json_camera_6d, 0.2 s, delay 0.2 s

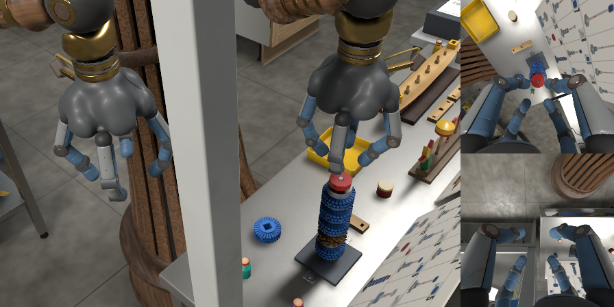R -169 25 777, 4 75 66, 100 -6 2, 76, tips 0 -48 179, 47 0 179, 0 47 179, -47 0 179. L 187 -3 815, 3 75 66, 92 24 -31, 48, tips 0 34 179, 33 0 179, 0 -33 179, -33 0 179. Base. Camera 832, -3 -75 -66
{"right": {"position": [-0.169, 0.025, 0.777], "rotation": [-0.055, -0.662, 0.747, 0.998, -0.064, 0.016], "gripper": 0.076, "thumb": [0.000, -0.048, 0.179], "index": [0.047, 0.000, 0.179], "middle": [0.000, 0.047, 0.179], "ring": [-0.047, 0.000, 0.179]}, "left": {"position": [0.187, -0.003, 0.815], "rotation": [0.391, -0.620, 0.680, 0.920, 0.236, -0.313], "gripper": 0.048, "thumb": [0.000, 0.034, 0.179], "index": [0.033, 0.000, 0.179], "middle": [0.000, -0.033, 0.179], "ring": [-0.033, 0.000, 0.179]}, "base": [0.000, 0.000, 0.000]}

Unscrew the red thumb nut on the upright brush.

{"right": {"position": [-0.165, 0.028, 0.776], "rotation": [-0.055, -0.664, 0.746, 0.998, -0.062, 0.018], "gripper": 0.076, "thumb": [0.000, -0.048, 0.179], "index": [0.048, 0.000, 0.179], "middle": [0.000, 0.048, 0.179], "ring": [-0.048, 0.000, 0.179]}, "left": {"position": [0.191, 0.001, 0.815], "rotation": [0.390, -0.620, 0.680, 0.920, 0.238, -0.311], "gripper": 0.048, "thumb": [0.000, 0.034, 0.179], "index": [0.034, 0.000, 0.179], "middle": [0.000, -0.034, 0.179], "ring": [-0.034, 0.000, 0.179]}, "base": [0.001, 0.000, 0.001]}
